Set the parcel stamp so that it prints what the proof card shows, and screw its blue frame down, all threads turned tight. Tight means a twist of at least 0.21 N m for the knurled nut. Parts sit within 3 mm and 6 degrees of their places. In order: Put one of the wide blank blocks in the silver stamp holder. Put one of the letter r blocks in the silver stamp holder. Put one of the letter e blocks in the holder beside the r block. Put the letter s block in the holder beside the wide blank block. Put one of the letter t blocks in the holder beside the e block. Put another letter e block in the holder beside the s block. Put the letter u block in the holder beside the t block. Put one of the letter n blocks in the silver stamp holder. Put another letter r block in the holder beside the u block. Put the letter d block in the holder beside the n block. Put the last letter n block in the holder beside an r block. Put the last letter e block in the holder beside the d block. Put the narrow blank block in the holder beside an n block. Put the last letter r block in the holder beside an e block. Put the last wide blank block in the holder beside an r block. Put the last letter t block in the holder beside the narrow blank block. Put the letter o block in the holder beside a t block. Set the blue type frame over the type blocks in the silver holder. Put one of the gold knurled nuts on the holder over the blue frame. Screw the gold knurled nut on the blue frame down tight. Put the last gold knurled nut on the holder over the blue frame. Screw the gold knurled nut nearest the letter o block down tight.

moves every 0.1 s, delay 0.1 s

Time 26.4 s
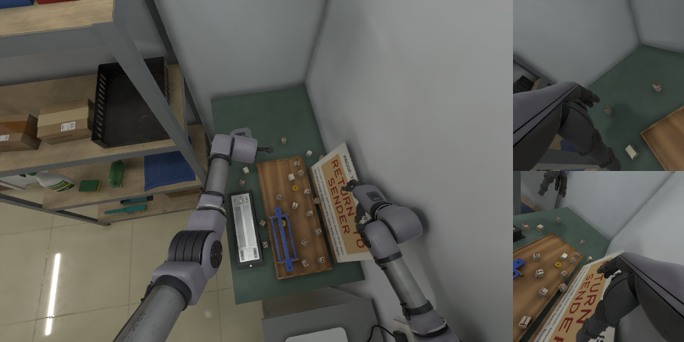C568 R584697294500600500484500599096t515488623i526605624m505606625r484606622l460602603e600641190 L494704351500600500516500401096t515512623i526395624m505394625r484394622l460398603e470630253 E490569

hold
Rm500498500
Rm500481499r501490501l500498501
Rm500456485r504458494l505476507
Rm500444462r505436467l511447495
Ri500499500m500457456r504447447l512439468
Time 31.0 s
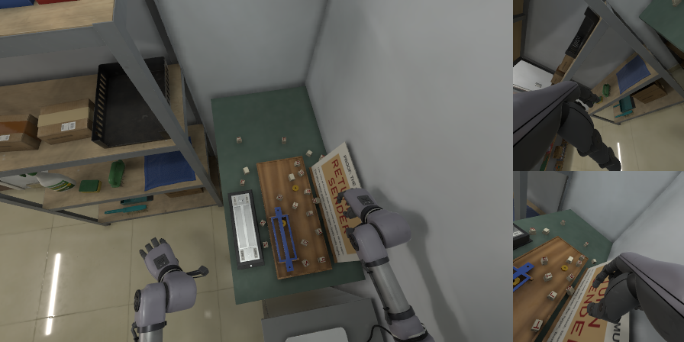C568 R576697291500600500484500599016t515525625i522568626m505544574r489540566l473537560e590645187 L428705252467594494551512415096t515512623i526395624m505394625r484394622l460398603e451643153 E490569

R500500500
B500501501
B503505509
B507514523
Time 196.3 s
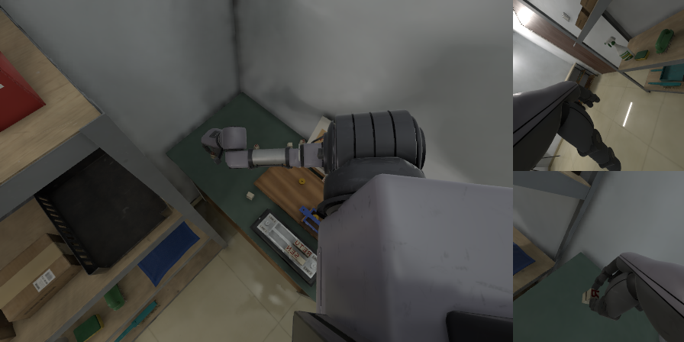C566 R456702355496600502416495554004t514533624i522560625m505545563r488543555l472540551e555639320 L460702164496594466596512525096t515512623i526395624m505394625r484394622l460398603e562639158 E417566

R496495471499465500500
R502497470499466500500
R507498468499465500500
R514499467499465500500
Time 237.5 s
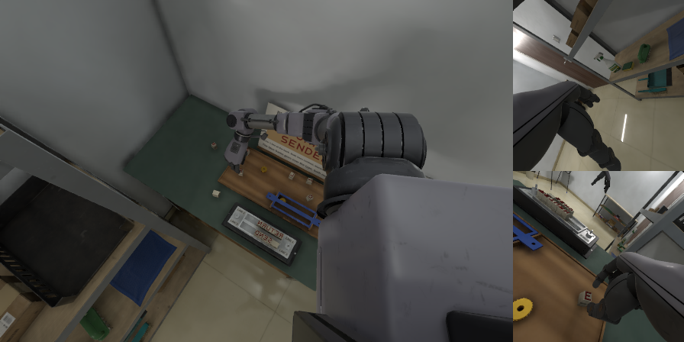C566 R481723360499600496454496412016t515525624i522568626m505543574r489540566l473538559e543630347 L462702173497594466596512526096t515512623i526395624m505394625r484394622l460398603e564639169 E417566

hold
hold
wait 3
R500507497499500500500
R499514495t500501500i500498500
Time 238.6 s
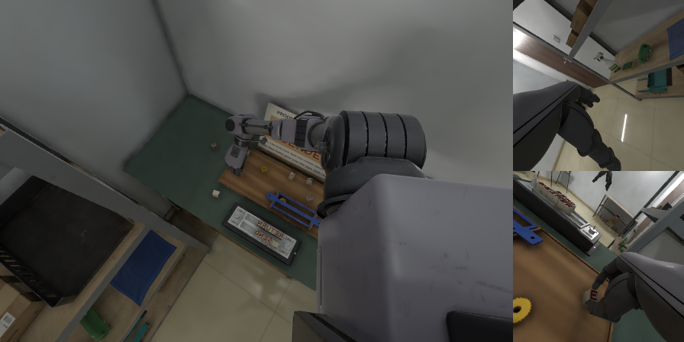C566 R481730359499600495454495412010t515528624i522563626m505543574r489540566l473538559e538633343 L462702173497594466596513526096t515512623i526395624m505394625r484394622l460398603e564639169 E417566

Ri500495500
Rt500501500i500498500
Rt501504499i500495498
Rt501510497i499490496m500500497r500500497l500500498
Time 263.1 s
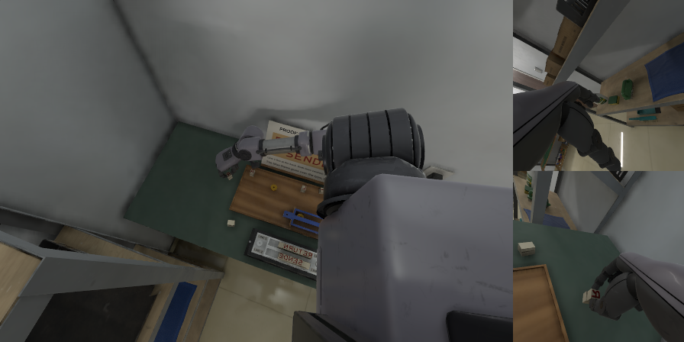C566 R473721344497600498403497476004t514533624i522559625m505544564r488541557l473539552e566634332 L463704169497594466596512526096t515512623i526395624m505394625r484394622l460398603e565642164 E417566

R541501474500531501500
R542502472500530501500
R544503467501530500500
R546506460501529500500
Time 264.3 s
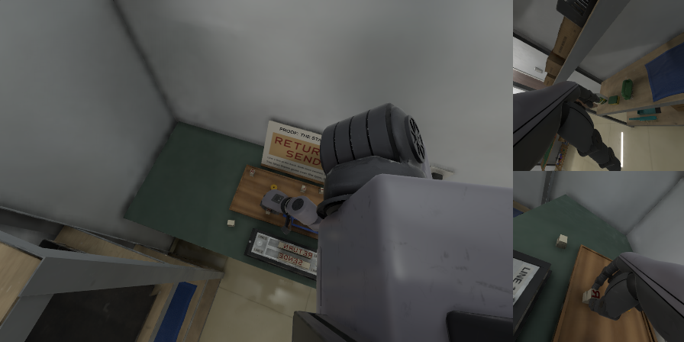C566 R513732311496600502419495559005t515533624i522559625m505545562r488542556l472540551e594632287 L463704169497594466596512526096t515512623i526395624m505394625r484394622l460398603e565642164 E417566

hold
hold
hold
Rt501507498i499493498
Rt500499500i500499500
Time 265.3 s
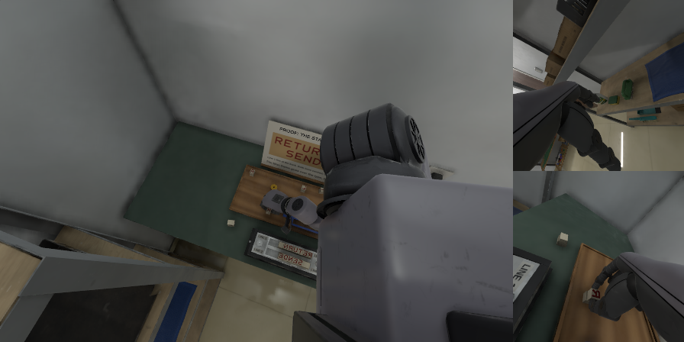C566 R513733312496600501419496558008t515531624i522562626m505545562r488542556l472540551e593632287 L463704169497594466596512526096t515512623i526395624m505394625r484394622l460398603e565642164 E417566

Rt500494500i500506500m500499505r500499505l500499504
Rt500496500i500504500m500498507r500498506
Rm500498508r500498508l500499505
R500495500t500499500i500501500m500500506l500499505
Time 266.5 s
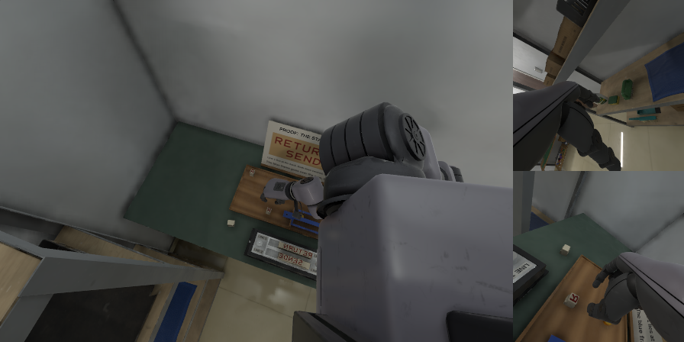C566 R515719318496600500404496527016t514525624i522568626m505544574r489540566l473538560e602622298 L463704169497594466596512526096t515512623i526395624m505394625r484394622l460398603e565642164 E417566

R504500512500478500500
R503501510500478500500
R502501506500478500500
R501500503500477499500
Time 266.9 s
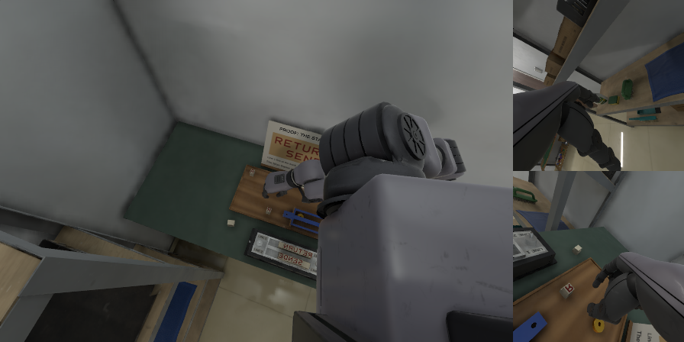C566 R516719322495600498400495498016t514525624i522568626m505544574r489540566l473538560e601619309 L463704169497594466596512526096t515512623i526395624m505394625r484394622l460398603e565642164 E417566

R500500500500476499500
R498500497500475500500
R497500493500475500500
R496500490499475500500
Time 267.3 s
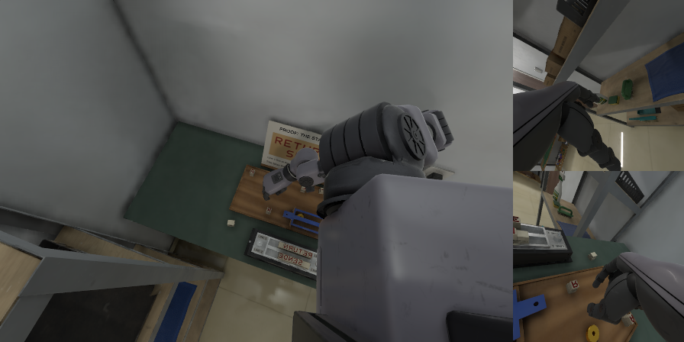C566 R516719322496600498407495463016t514525624i522568626m505544574r489540566l473538560e597615325 L463704169497594466596512526096t515512623i526395624m505394625r484394622l460398603e565642164 E417566

R495500487499476499500
R494500486500476499500
R494500485500476500500
R495501487499478500500
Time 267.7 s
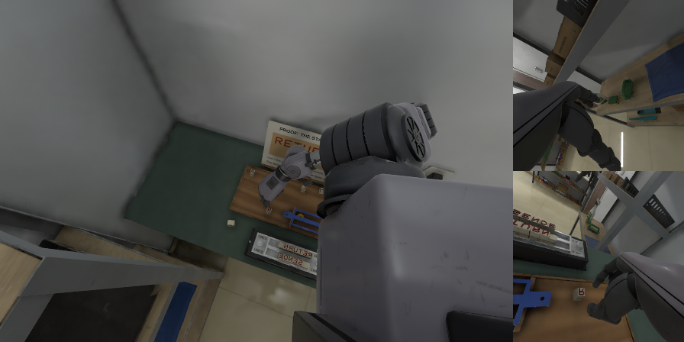C566 R514719316497600497427496432016t514525624i522568626m505544574r489540566l473538560e591616332 L463704169497594466596512526096t515512623i526395624m505394625r484394622l460398603e565642165 E417566

R496507492499485499500
R498514495500492499500
R499516497500497500500
R500513499500499500500
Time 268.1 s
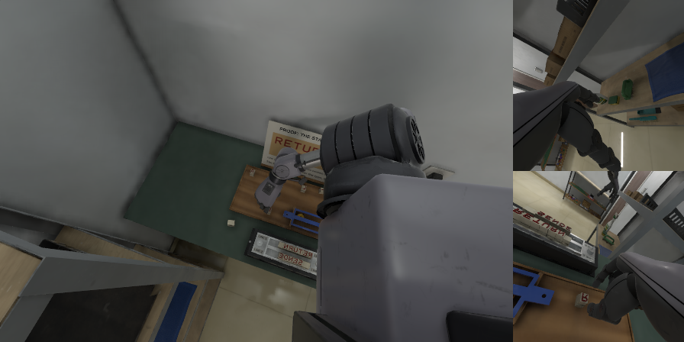C566 R512723313498600496441496419016t514525624i522568626m505544574r489540566l473538560e587623329 L463704169497594466596513526096t515512623i526395624m505394625r484394622l460398603e565642165 E417566

R500507501
hold
hold
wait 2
R499507497
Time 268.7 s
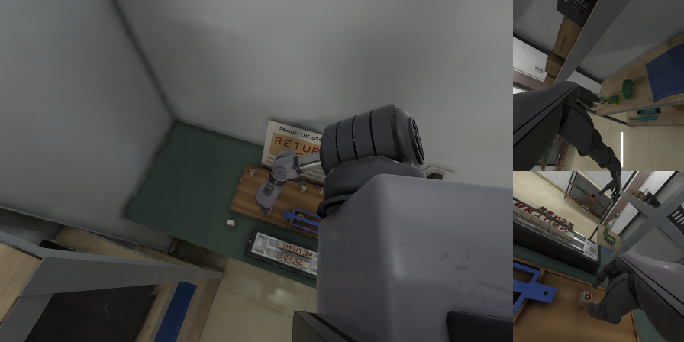C566 R512726313498600496442496419016t514525624i522568626m505544574r489540566l473538560e585626327 L463704169497594466596512526096t515512623i526395624m505394625r484394622l460398603e565642164 E417566

R499514494499500500500t501501500i500498500
R498517495t501505500i500495500
R499514499
R500508500t500504500i500495500
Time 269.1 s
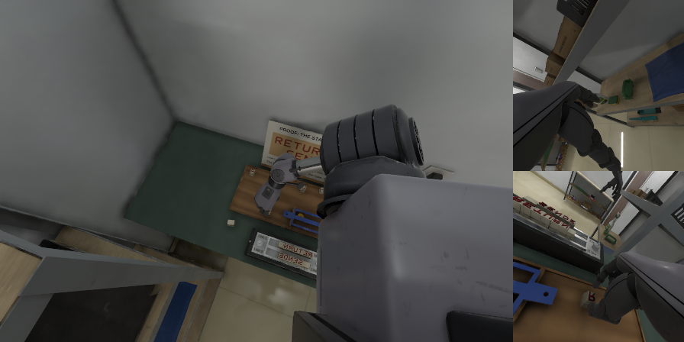C566 R512730311498600495442495419014t515526624i522566626m505544574r489540566l473538560e583630323 L463704169497594466596513526096t515512623i526395624m505394625r484394622l460398603e565642165 E417566

Rt500504500i500495500
Ri500495500
Rt500499500i500499500
Rt500504499i499494498l500500499
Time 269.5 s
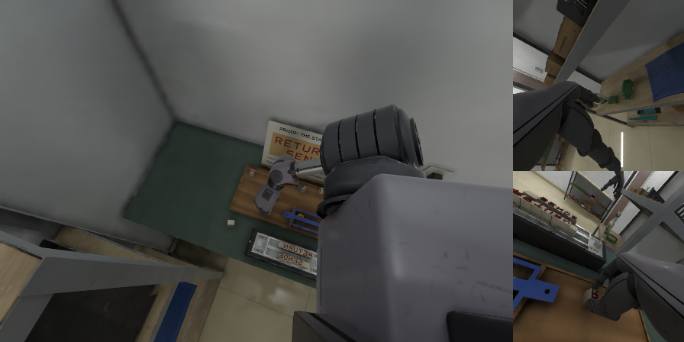C566 R512732311498600495442495419007t515530624i522561626m505544574r489540566l473538560e582631322 L463704169497594466596512526096t515512623i526395624m505394625r484394622l460398603e565642165 E417566

Rt501510497i499490496m500500497r500500497l500500497
R500499500t501515496i499487495
R500492500t502514496m500500497r500500497
R500484499t502514496i499487495m500500497r500500497l500500498
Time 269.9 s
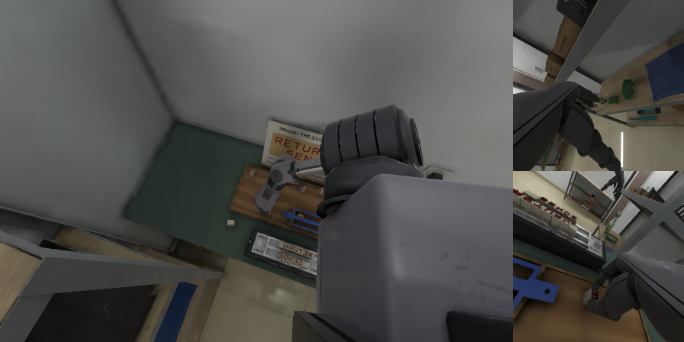C566 R512732311498600495442495419006t514531624i522559625m505544572r489540563l473538557e583631322 L463704169497594466596512526096t515512623i526395624m505394625r484394622l460398603e565642164 E417566

R501474494t503514496m500500497l500500498
R502468486m500500497r500500497l500500498
R503471472m500500497r500501497l500500498
R504477458500500500500
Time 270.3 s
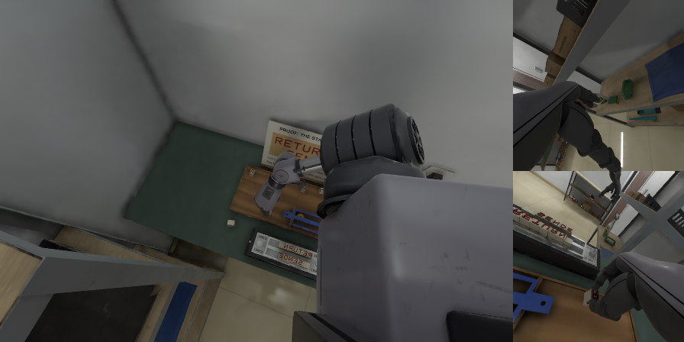C566 R512722308499600495442495419005t514531624i522559625m505544568r489540560l473538555e588625325 L463704169497594466596512526096t515512623i526395624m505394625r484394622l460398603e565642164 E417566

R505486449m500500497r500501497l500501498
R506490446
R505492446t504514496m500500497r500501498l500501498
R505492448
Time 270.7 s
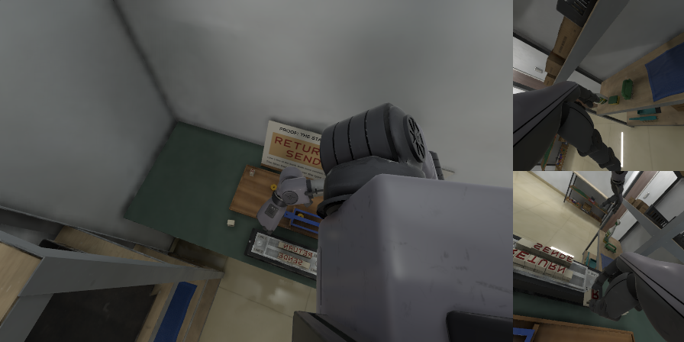C566 R514715288498600495442495419005t514531624i522559625m505544565r488542557l473539553e596627302 L463704169497594466596512526096t515512623i526395624m505394625r484394622l460398603e565642165 E417566

R504495458
R503498469m500501499r500501500l500501499
R502503483
R501507493
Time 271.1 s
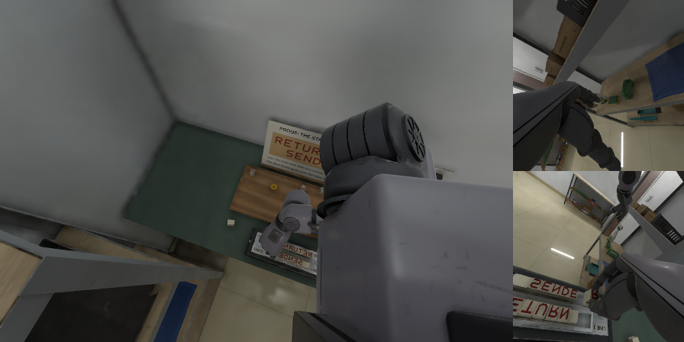C566 R516712270498600495442495419006t515531624i522559625m505544563r488542556l472539552e596628272 L463704169497594466596513526096t515512623i526395624m505394625r484394622l460398603e565642165 E417566

R500506500
hold
R500501500
hold
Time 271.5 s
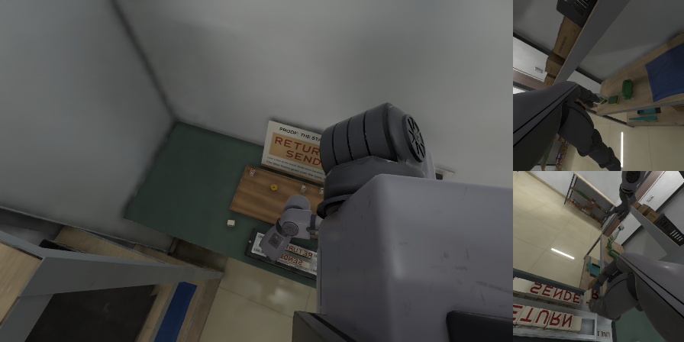C566 R517714268498600495442495419006t515531624i522559625m505545563r488543556l472540551e595628270 L463704169497594466596512526096t515512623i526395624m505394625r484394622l460398603e565642165 E417566

R500500500
hold
hold
R500506500501501500500
R500512500501501499500
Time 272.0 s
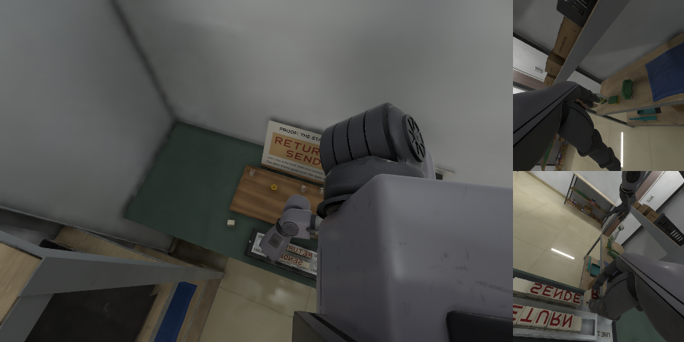C566 R517715268498600495442495419006t515531624i522559625m505545563r488543556l472540551e595628270 L463704169497594466596512526096t515512623i526395624m505394625r484394622l460398603e565642164 E417566

R500514500501501499500
R500513500501501499500
R501511500501501500500
R500509499
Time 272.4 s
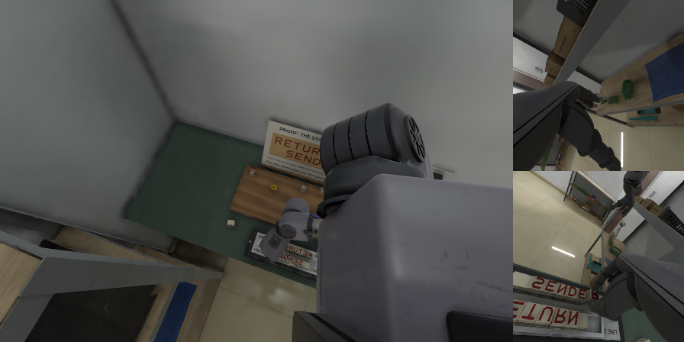C566 R517721268499600497440497420006t515531624i522559625m505545563r488543556l472540551e593630270 L463704169497594466596512526096t515512623i526395624m505394625r484394622l460398603e565642164 E417566

R500507499
R500505499
hold
R501501499
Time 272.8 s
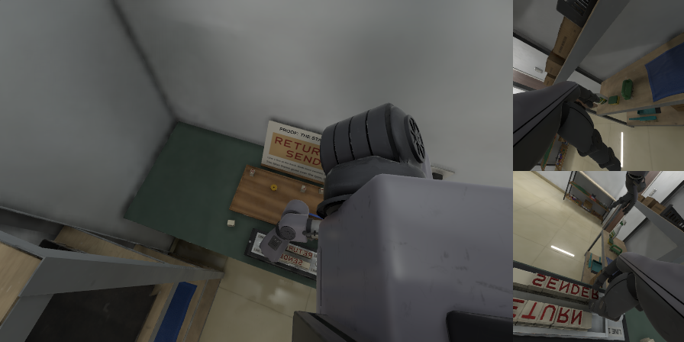C566 R517723268499600497440497420006t515531624i522559625m505545563r488543556l472540551e592631270 L463704169497594466596512526096t515512623i526395624m505394625r484394622l460398603e565642164 E417566

hold
hold
R500500498t502507498i500494498
R500499498t501500500i500499500
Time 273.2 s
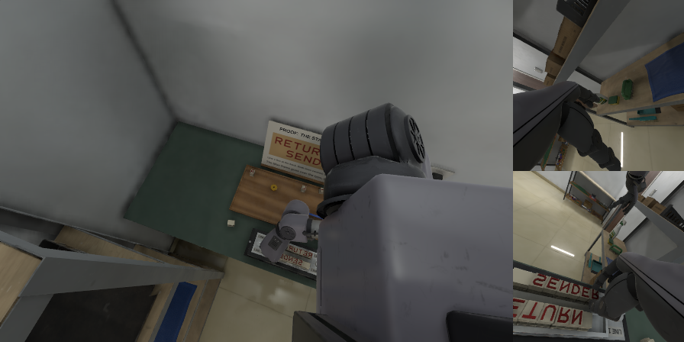C566 R517723268499600497440497420006t514531624i522559625m505545563r488543556l472540551e592630270 L463704169497594466596512526096t515512623i526395624m505394625r484394622l460398603e565642164 E417566

Rt500499500i500501500
Ri500501500
Rt500500499i500501500
Ri500502500
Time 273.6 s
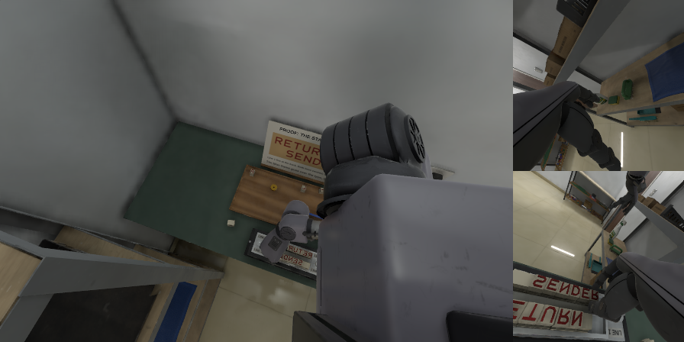C566 R517723267499600497440497420009t514529624i522560625m505545563r488543556l472540551e592630269 L463704169497594466596512526096t515512623i526395624m505394625r484394622l460398603e565642164 E417566

Rt500498500i500502500
Rt501498500
hold
hold
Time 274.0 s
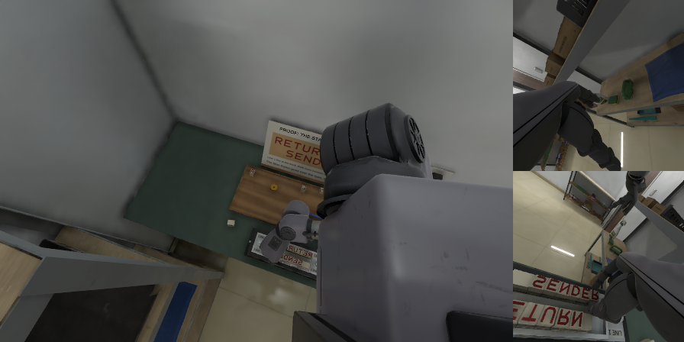C566 R517723267499600497440497420012t515527624i522562625m505545563r488543556l472540551e592630269 L463704169497594466596512526096t515512623i526395624m505394625r484394622l460398603e565642164 E417566

Rt500501500
R499499500t500499500i501503500m500500501r500499501l500500501
R498492502t500497500i501505500m500499505r500498504l500499504
R495486505500499500500m500498507r500497506
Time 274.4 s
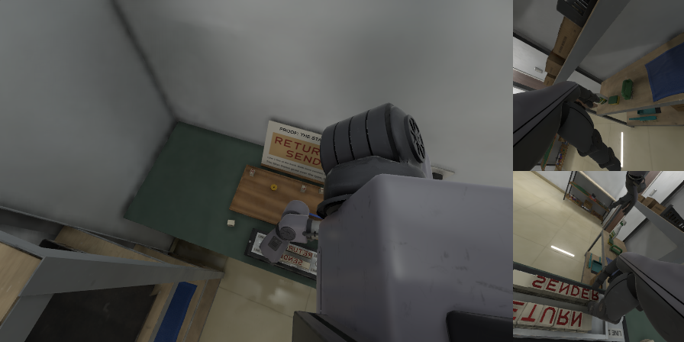C566 R517722267499600497440497420013t515527624i522564625m505545563r488543557l472540551e592630269 L463704169497594466596512526096t515512623i526395624m505394625r484394622l460398603e565642164 E417566

R485489513500497500500t500499500m500498508r500498507l500499505
R472496522500496500500m500500506r500499506l500499504
R461501530499494500500i500501500m500501505l500499504
R454504536499492500500r500500502
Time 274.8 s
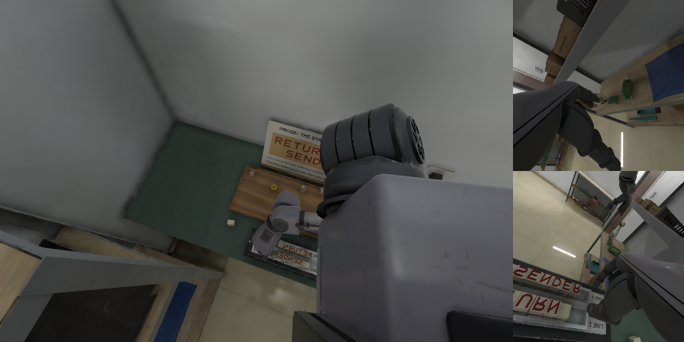C566 R508719274499600497444497417016t515525624i522567625m505543572r489540564l473538557e590634276 L463704169497594466596512526096t515512623i526395624m505394625r484394622l460398603e565642164 E417566

R450505539499492500500
R450505538500492500500
R451505537500492501500
R455506534499493501500
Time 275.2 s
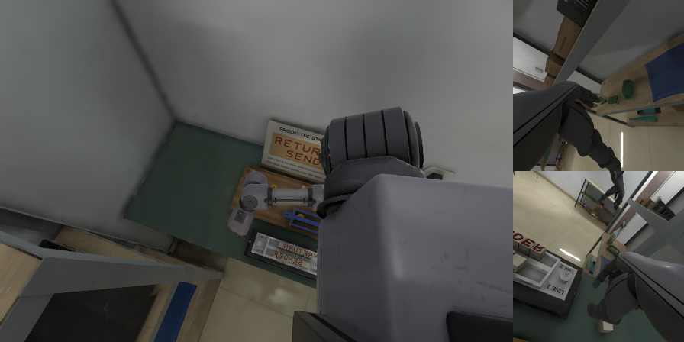C566 R485721292500600496456496410016t515525624i522568625m505544574r489540566l473538559e566647301 L463704169497594466596513526096t515512623i526395624m505394625r484394622l460398603e565642164 E417566

R465510527499495500500
R477515518500496500500
R489516508
R497513502
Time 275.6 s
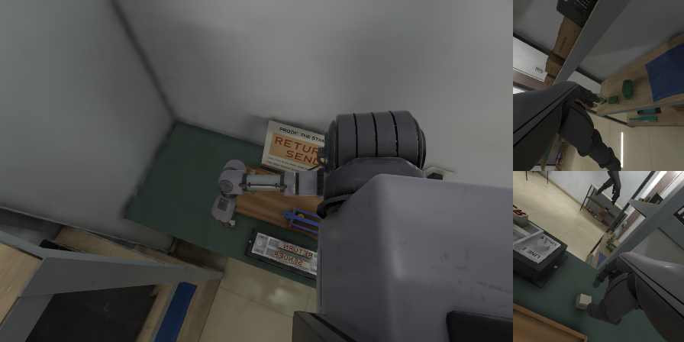C566 R473727300500600495461495408016t515525624i522568625m505544574r489540566l473538559e552649307 L463704169497594466596513526096t515512623i526395624m505394625r484394622l460398603e565642164 E417566

hold
R500502500
R500500500
hold
hold
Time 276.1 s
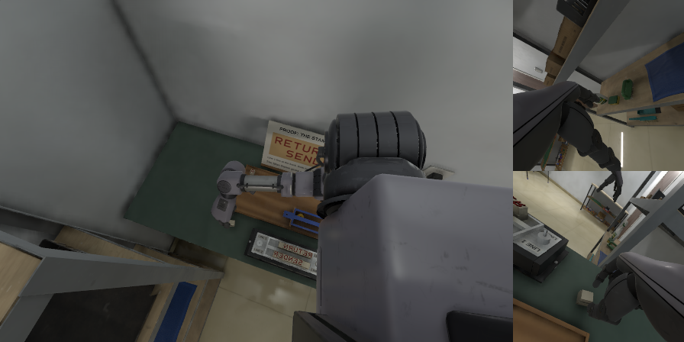C566 R473729300500600495461495408016t515525624i522568625m505544574r489540566l473538559e551650307 L463704169497594466596512526096t515512623i526395624m505394625r484394622l460398603e565642164 E417566

hold
R500508496
R500515493i500499500
R499516494t500503500i499496500
R500513498
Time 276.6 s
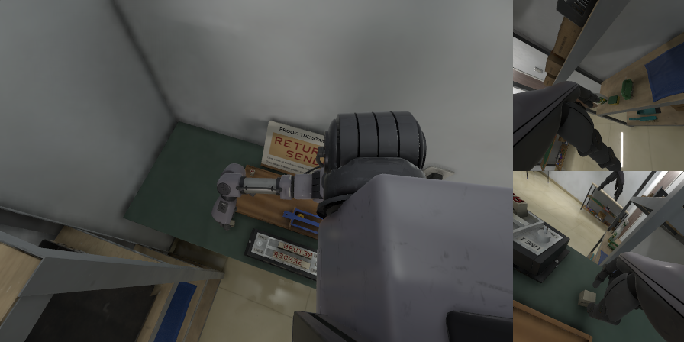C566 R473733298500600495461495408016t515525624i522568625m505544574r489540566l473538559e549650304 L463704169497594466596513526096t515512623i526395624m505394625r484394622l460398603e565642164 E417566

R500507500t500503500i499496500
Rt500503500i499496500
R500500500i500496500
Rt500503500i500496500
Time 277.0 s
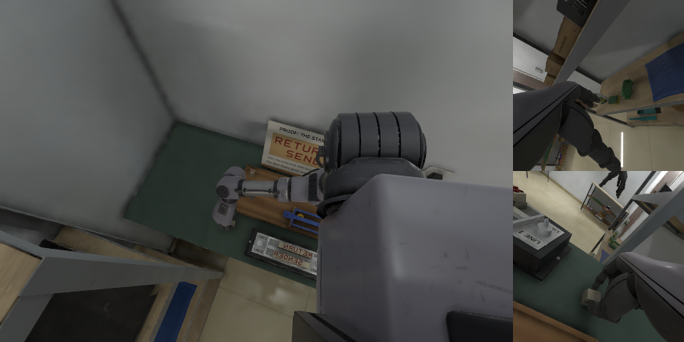C566 R473735298500600495461495408011t515528624i522563625m505544574r489540566l473538559e548651304 L463704169497594466596512526096t515512623i526395624m505394625r484394622l460398603e565642165 E417566

Rt500503500i500495500
Rt500499500i500499499
R500499500t501505499i500494498m500500499r500500499
R500493500t501510497i499490496m500500497r500500497l500500497
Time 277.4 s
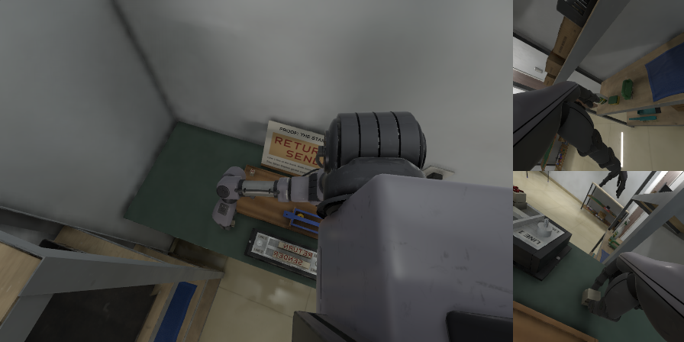C566 R473735298500600495461495408008t515529624i522560626m505544574r489540566l473538559e548651304 L463704169497594466596512526096t515512623i526395624m505394625r484394622l460398603e565642164 E417566

R501483500t502514496i499488495
R506471496500501500500m500500497r500500497
R513464491500503500500t502513497i499488496m500500497r500500497l500500498
R525468481500505500500m500500497l500500498
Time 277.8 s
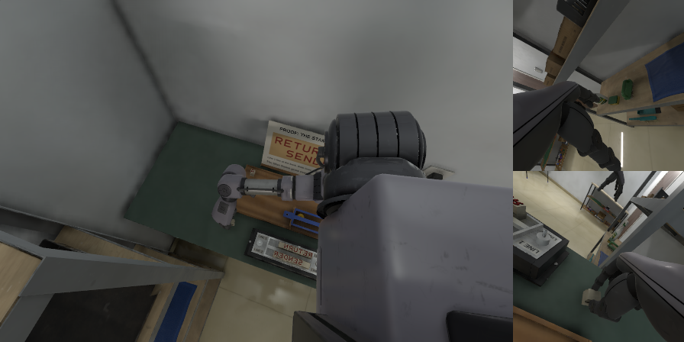C566 R474728298499600495461495408006t514531624i521559625m505544571r489540563l473538556e553650305 L463704169497594466596512526096t515512623i526395624m505394625r484394622l460398603e565642164 E417566

R536477472500506500500m500500497r500500497l500500498
R544485466500507500500
R546489464499508500500i499487495m500500497r500501497l500501498
R546491465499508500500
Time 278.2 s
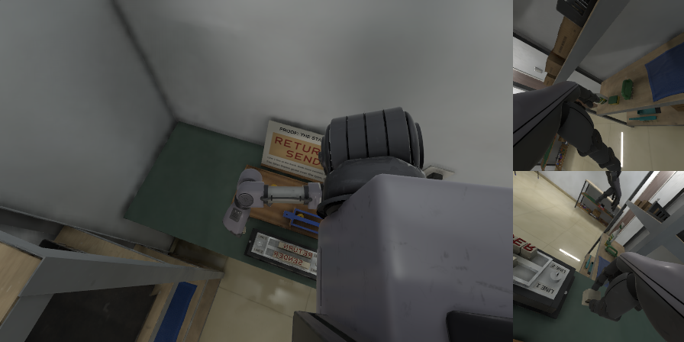C566 R488717287499600496453496412006t514531624i522559625m505544568r489540559l473538554e572645296 L463704169497594466596512526096t515512623i526395624m505394625r484394622l460398603e565642164 E417566

R544491467500507500500
R538493471500506499500m500500497r500501499l500501498
R528497478500505499500
R515503488
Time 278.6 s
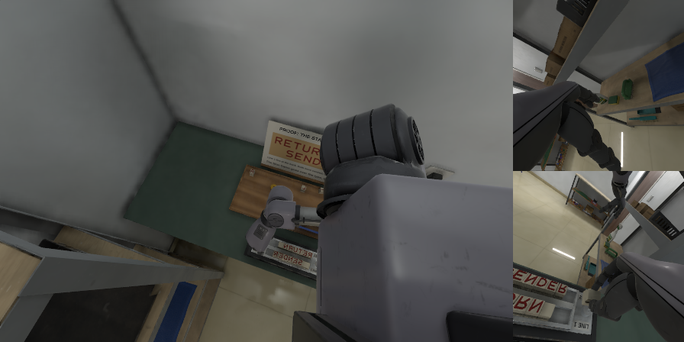C566 R507713273499600496444496418006t514531624i521559625m505544565r488541557l473539552e589634277 L463704169497594466596512526096t515512623i526395624m505394625r484394622l460398603e565642165 E417566

R506508495t503513496m500501499r500501499l500501499
hold
R500502500
hold
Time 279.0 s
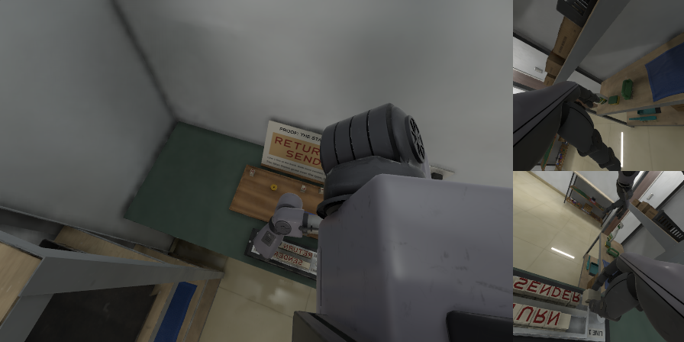C566 R511715270499600496442496419006t514531624i522559625m505545563r488542556l472540551e592632272 L463704169497594466596512526096t515512623i526395624m505394625r484394622l460398603e565642165 E417566

hold
hold
R500506500501503500500
R500511500502505499500
R501511499501504499500
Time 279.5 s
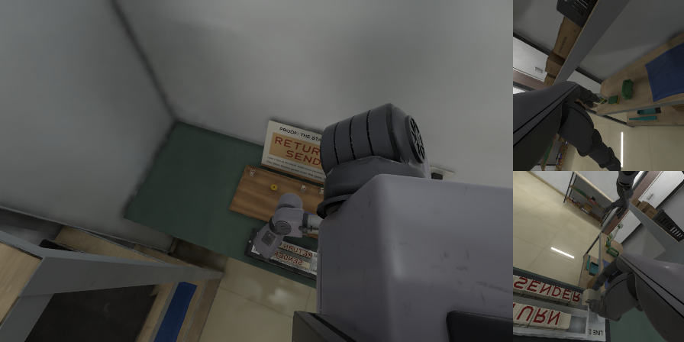C566 R511716270499600496441496420006t514531624i522559625m505545563r488543556l472540550e591632271 L463704169497594466596512526096t515512623i526395624m505394625r484394622l460398603e565642164 E417566

R501509500
R501508500
R500508500
R500508500
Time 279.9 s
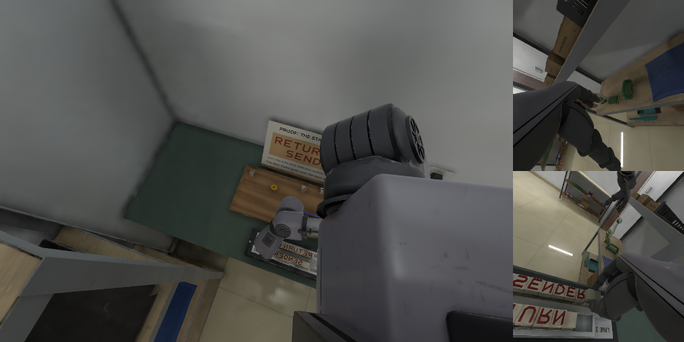C566 R512721270500600497438498422006t514531624i522559625m505545563r488543556l472540550e590632271 L463704169497594466596512526096t515512623i526395624m505394625r484394622l460398603e565642164 E417566

R500507500
R500506500t504513496
R500505500
hold
